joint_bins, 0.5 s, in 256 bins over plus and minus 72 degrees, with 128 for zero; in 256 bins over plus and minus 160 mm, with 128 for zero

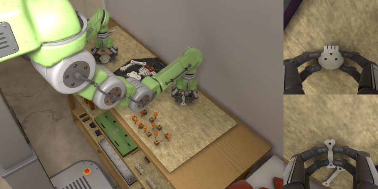R joints -6 34 0 63 139 121 9, 604 -142 13, 0 0 -100, -72 69 0, 7, tips 18 -12 130, 18 11 130, -18 12 130, -18 -12 130. L joints 20 -3 30 78 131 133 77, 462 335 14, 0 0 -100, -83 56 0, 48, tips 19 32 134, 18 -31 131, -18 -31 131, -18 32 131. Torso joints 783. Base. Camera -52 -669 893, 42 55 -72, 80 -60 2

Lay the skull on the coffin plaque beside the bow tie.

118 124 136 135 117 146 125 0 128 128 128 128 128 128 128 128 128 128 128 128 128 127 132 129 124 133 124 67 128 128 128 128 128 128 128 128 128 128 128 128 128 128 128 128
